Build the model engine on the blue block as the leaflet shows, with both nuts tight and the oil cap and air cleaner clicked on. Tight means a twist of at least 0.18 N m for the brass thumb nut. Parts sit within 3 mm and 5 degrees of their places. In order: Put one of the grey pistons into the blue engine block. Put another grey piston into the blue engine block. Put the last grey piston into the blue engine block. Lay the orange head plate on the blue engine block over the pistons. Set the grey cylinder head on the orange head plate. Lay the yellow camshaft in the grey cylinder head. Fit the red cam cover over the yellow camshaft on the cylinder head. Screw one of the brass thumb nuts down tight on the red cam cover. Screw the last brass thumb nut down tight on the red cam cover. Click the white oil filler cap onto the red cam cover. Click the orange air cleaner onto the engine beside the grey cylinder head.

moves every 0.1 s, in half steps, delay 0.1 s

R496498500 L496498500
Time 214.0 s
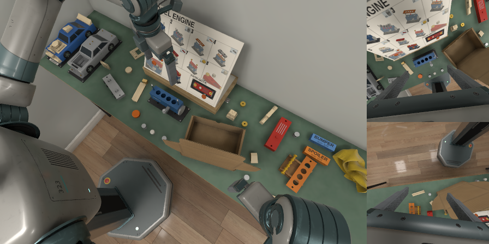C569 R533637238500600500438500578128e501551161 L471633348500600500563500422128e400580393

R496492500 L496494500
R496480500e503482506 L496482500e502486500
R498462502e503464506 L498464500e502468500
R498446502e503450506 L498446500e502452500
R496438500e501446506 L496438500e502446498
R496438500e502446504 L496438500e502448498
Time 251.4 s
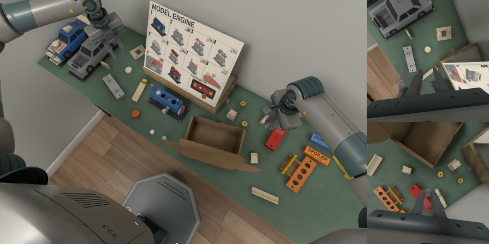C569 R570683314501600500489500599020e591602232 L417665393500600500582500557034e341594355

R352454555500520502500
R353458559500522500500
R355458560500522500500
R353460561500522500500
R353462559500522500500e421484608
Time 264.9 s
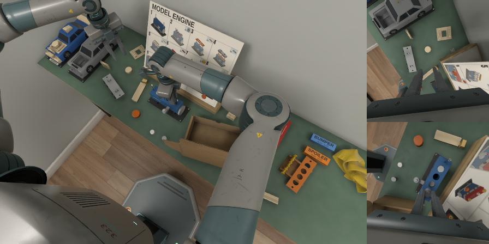C569 R475686346501600500526500597021e539608291 L417665392500600500582500557034e341594355

R498520496
R498524496
R500500498
R498498498
hold
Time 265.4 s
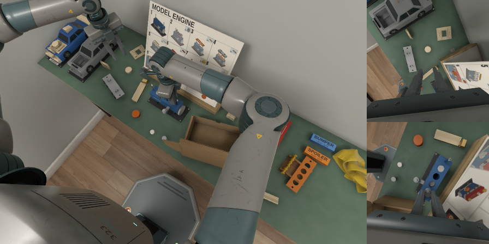C569 R475687346501600500526500597021e539608291 L417665392500600500582500557034e341594355

hold
hold
hold
R498500496
R499504494
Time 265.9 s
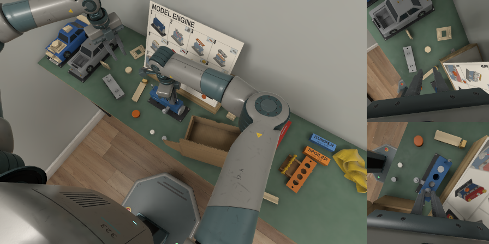C569 R475687346500600500526500597021e539608291 L417665393500600500582500557034e341594355

R499508494
R499512494
R499516494
R499520494
R500498496
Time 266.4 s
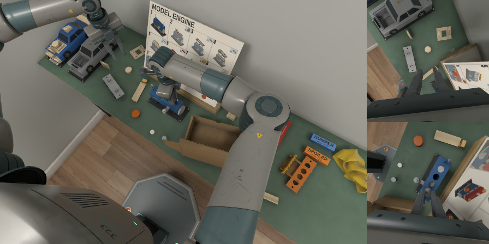C569 R475687346500600500526500597021e539608291 L417665392500600500582500557034e341594355

hold
hold
hold
hold
hold
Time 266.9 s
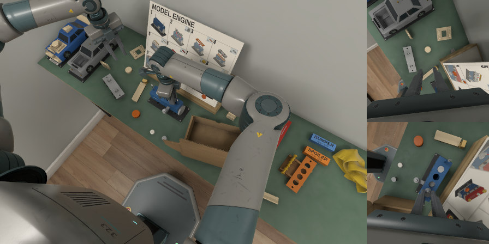C569 R475687346500600500526500597021e539608291 L417665393500600500582500557034e341594355

R502500496
R504502498
R502502500
R498502500
R494502497
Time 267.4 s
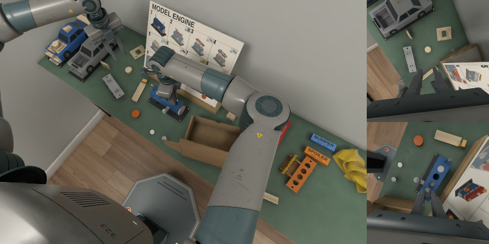C569 R475687346500600499526501597021e539608291 L417665393500600500582500557034e341594355

R492502497
R493502493
R495502489
R497502488
R501502488
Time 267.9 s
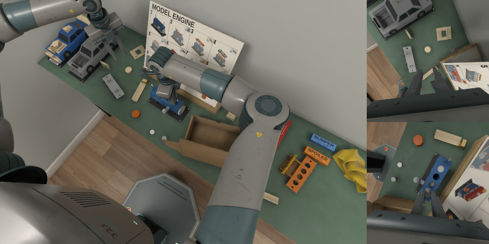C569 R475687346501600500526499597021e539608291 L417665393500600500582500557034e341594355

R503502490
R505502492
R504502496
R502502500
R498502500
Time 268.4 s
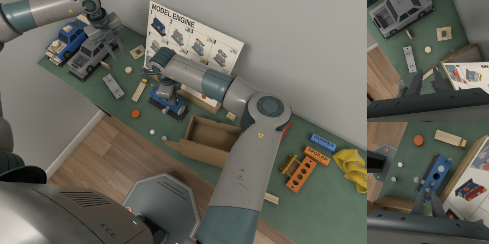C569 R476687346500600500526500597021e540608290 L417665393500600500582500557034e341594355

R494500497
hold
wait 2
R497502494
R496504496
R496508496
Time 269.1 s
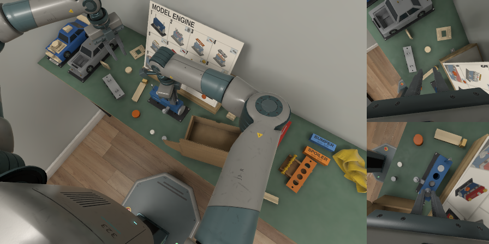C569 R476687346501600500526500597021e539608291 L417665393500600500582500557034e341594355

R494512495
R494514495
R494518495
R500500498500500500500
R498498498
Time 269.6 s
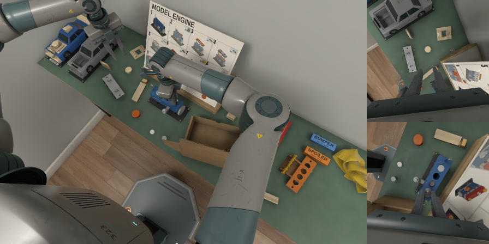C569 R476687346501600500526500597021e539609291 L417665392500600500582500557034e341594355

hold
R496498498500500502500
hold
hold
R496500496
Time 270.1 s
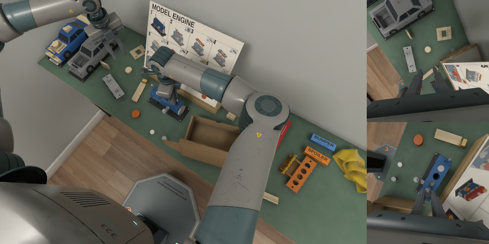C569 R476687346501600499526500597021e539608291 L417665393500600500582500557034e341594355

R497496494498500496500
R497492494497500488500
R497490494494500477500
R498488496491500469500
R498490498490500465500
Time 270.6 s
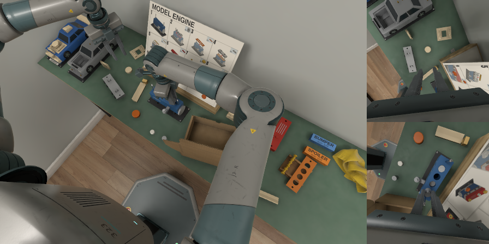C569 R475686345509600497526500597021e535607293 L417665393500600500582500557034e341594355

R498494498490500463500
R498496498493500469500
R500498498496500478500
R502498498497500488500
R502498496499500494500
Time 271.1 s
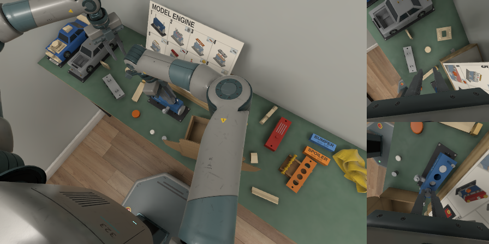C569 R475685346532594491526500596021e519603300 L417665393500600500582500557034e341594355

hold
R500498496
hold
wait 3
R502500496
hold
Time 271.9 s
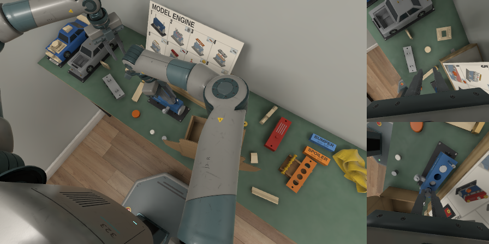C569 R475685346533594491526500596021e517603300 L417665393500600500582500557034e341594355

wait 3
R502498498
hold
R502502498
R502504498
R500508498
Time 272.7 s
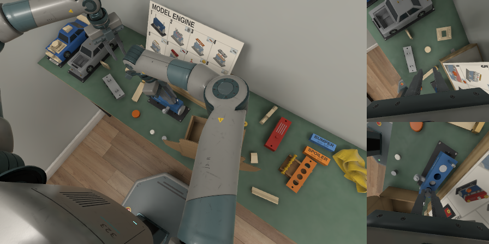C569 R475686346533594490526500596021e518603300 L417665393500600500582500557034e341594355

R500510498
R500510496
R500510496
hold
hold
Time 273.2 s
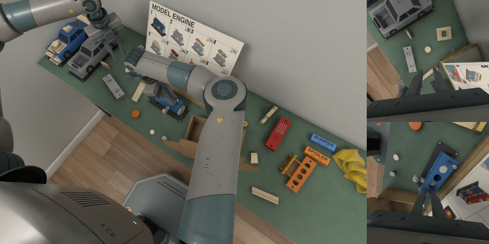C569 R475688346534594491526500596021e517604300 L417665393500600500582500557034e341594355

hold
R500498496500500500513
hold
hold
hold
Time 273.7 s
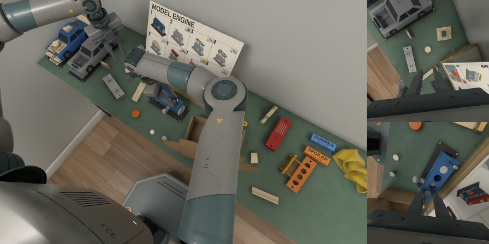C569 R475688346534594491526500596034e517605300 L417665393500600500582500557034e341594355

hold
hold
R515484487
R537472474 L503496494
R573468453502506502500 L510488481
R601474432502514504530 L520482462
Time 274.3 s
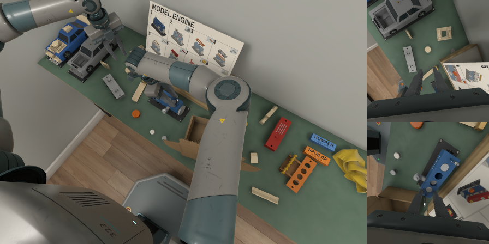C569 R477687344534594491526500596034e520603299 L417665393500600500582500557034e341594355

R623484418501528506500 L540492428500506500500
R632492411501542506500 L555508397500512500506
R634498409503556508500 L567528374500524500500
R634502409503564508500 L570540364500534500500
R634506411505572509500 L571550360500542500500e556522522
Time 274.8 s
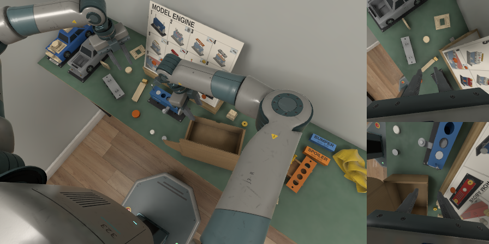C569 R503683328527595486547499588064e550601286 L426666377500600500586500551040e344595356

R634508411507576509500 L569554358498548500500
R633508415509582509500 L569556360498552500500
R633508417511584507500 L569554360498554500500
R633510417514586505500 L571552358498554500500
R633512417514586503500e583506342 L573550359498552500500
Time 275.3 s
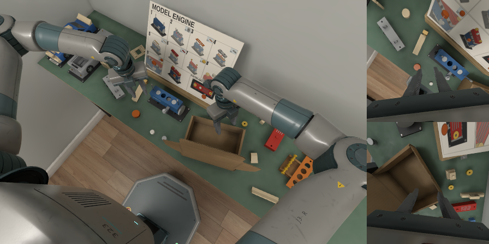C569 R532685310510598482588500547064e578603257 L442678347499600501598500518040e359602361

R635512419514586501500e568502342 L573548359498548500500
R637510422514584501500e554498347 L570546364500540498500
R637510422514580499500e544496346 L562548382500528498500
R637506422512578497500 L550550403500516498500
R637506420511572495500 L533548435498508500500
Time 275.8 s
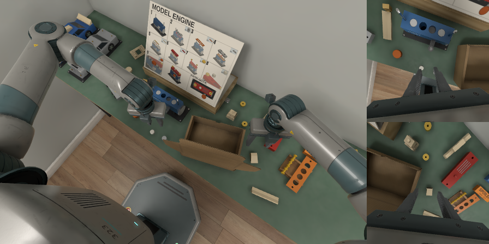C569 R563688293498599490599501483064e594604221 L458689317500600501599501484040e388612363

R635506419511566493500 L516542461
R633510419509558493500 L506528484
R629512421507550493500
R616518429505534494500e497494429
R597524440502518496500
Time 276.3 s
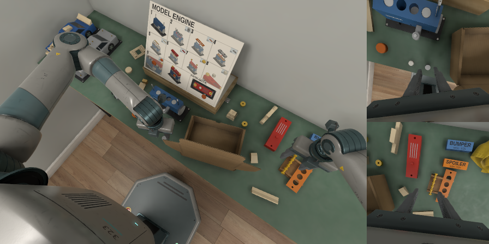C569 R593690275499600499579500438064e597603193 L462697308499600500598501480040e397620361

R565530456500508498500
R539530474
R515522489 L496498500
hold
hold
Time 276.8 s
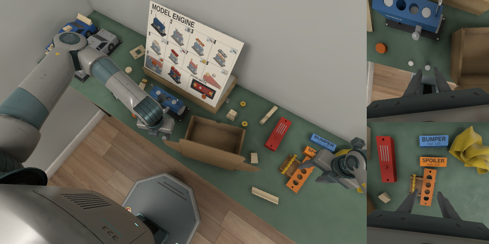C569 R608697266499600500573500432064e596603186 L462697308499600500598500480040e397620361

hold
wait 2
R496496500
R494496501
L496500500
R496496502
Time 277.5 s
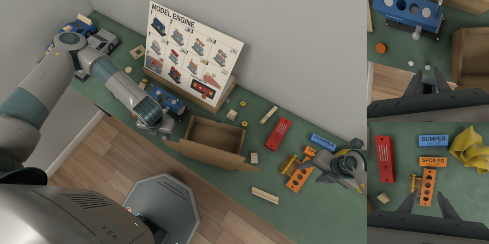C569 R608697266500600500573500432064e596603186 L462697308500600500598500480040e397620361

hold
L498498500
hold
L498502500
L496518498
L496536498
L496548498
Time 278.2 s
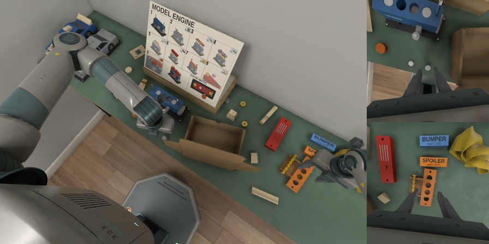C569 R607697266500600500573500432064e596603186 L462698308500600500598500480040e397621361

L496548500
L498538500
L498526500
hold
hold
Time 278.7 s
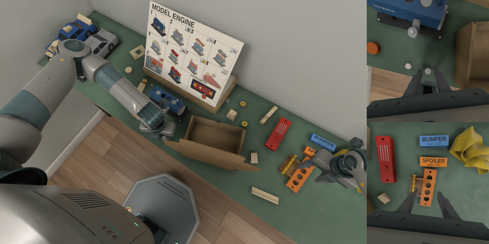C569 R607697266500600500573500432064e596603186 L462707308499600500598500480040e396626359

hold
L496498500500500498460
hold
hold
hold
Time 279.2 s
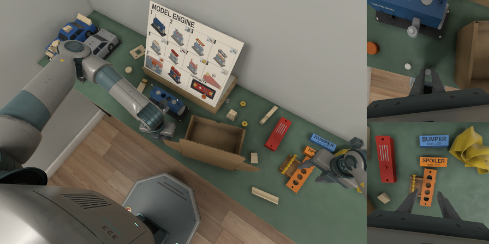C569 R607697266500600500573500432064e596603186 L462708308500600500598500480021e395627359

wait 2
R496516500 L497474506500496500500
R496538500500498500500 L496446518500490500500
R496556500 L491414545500472500500
R498560498 L486394573500454500500
R498548500 L486388601500438500500
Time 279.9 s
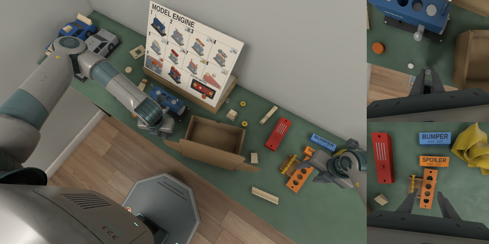C569 R607703266500600500574500432064e596606187 L462701311500600500599500487021e393622361

R498532498 L488394617500428500500e438420516
R496514500 L498416635500426500500
R496504498500500500480 L508442642500428500500
L512474634500440500500
R498498500 L512498616502454500500
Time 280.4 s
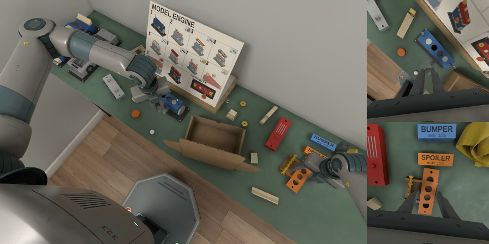C569 R607710266500600500574500432047e596609189 L461680338500600499593500538021e380607364

L508520579502472500500
R498498500500500498495 L501532544
L498526518502496500500
hold
hold
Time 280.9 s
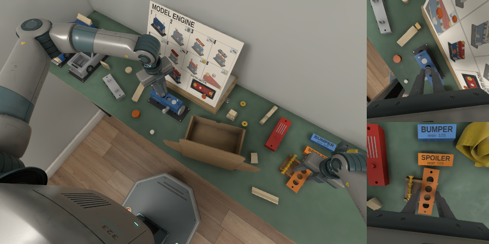C569 R607710266500600500574500432048e596609189 L463683354500600499582501557021e378608364

L498500498
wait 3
L498502500
L498506500
L498508500
L498510500
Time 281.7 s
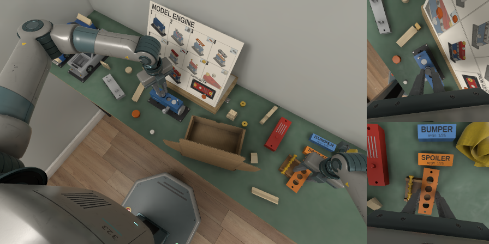C569 R607710266500600500574500432048e596609189 L463684355500600500582501557021e379609363

L498510500
L498510500
L498510500
L498510498
L498512498
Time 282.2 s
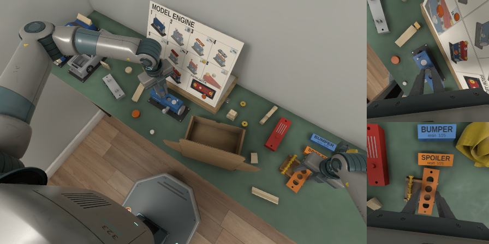C569 R607710266500600500574500432048e596609189 L463687355500600500582501557021e379610363

L498512500
L496508500
L496504500
hold
hold
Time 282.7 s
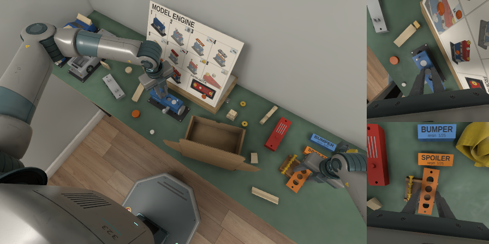C569 R607710266500600500574500432048e596609189 L463689355500600500582500557021e379611363

hold
L498498500500500498513
hold
hold
hold
hold
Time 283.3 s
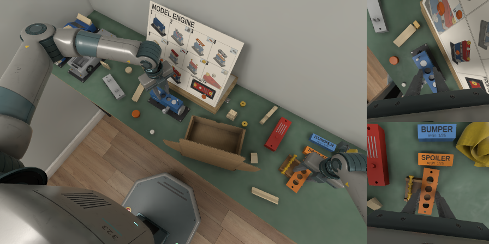C569 R607710266500600500574500432048e596609189 L463689355500600500582500557034e378612363

hold
R490476503 L485484505
R475452511 L468472515
R443430528500496500500e505474515 L438468534
R411424545500492500500 L407478549500500500534
R383428562500480500500 L381492560500498500500
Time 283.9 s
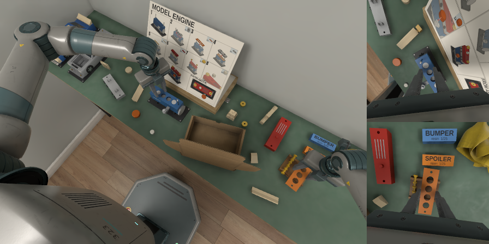C569 R603704268500600500574500433048e596606189 L458686357500600500582500557034e373609363

R370438573500470502500 L369506563e382484474
R365450579500460502500 L363518558e385484468
R365456581500452502500 L360524552500498500500
R365460583500446500500 L359522546
R367462583500442500500e483494627 L357520544502496502500
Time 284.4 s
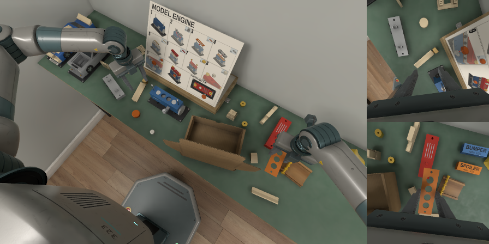C569 R576691284500600500588500452048e597604203 L431687370501600500582500558068e347606357

R367464585500440500500e477494630 L357514542
R366464587500436502500e468490635 L363514538
R366468587500434502500e457490640 L382518532500498500500
R366468587500432502500 L407524527
R369470585500432500500 L438530518
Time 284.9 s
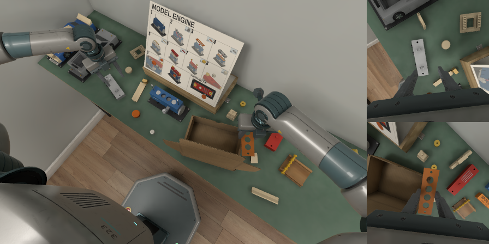C569 R547683304500600500600500497048e591603232 L401692379500600500581500559068e325603345

R368468587502434500500 L467532509
R369470585502436502500 L488522503
R367472583502436502500
R365472583502440500500
R363472582502442500500 L500496496
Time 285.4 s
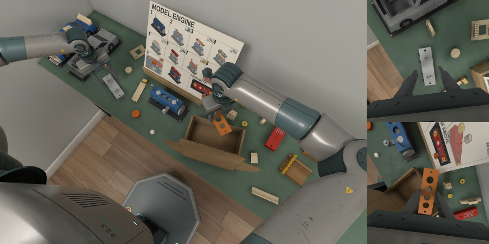C569 R518677323500600499589500546048e575601261 L392698382500600500580500560068e321604342

R363472580502448500500e386484613
R363476576500452500500e381484602 Le504502502
R362480574502460500500
R364486571502468502500
R379500562502480502500
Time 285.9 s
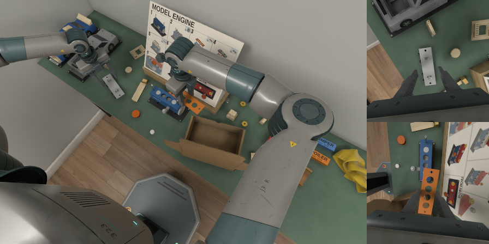C569 R487672341501600499564500577048e550597285 L392697382500600500580500560068e321604342

R398510550
R430520533
R460526518
R483522506
hold
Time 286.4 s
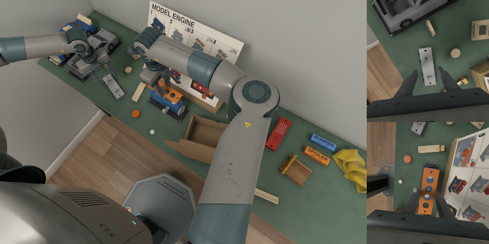C569 R466674352500600499557501582048e530600296 L392698382500600500580500560068e321604342

hold
hold
hold
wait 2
R505498494 L502496496
L504496496
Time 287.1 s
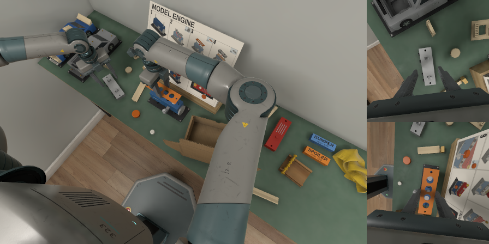C569 R465676352500600500557500582048e530601296 L392697382500600500580500560068e321604342

hold
hold
L500498496
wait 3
R502502498
R502506498
R500510498
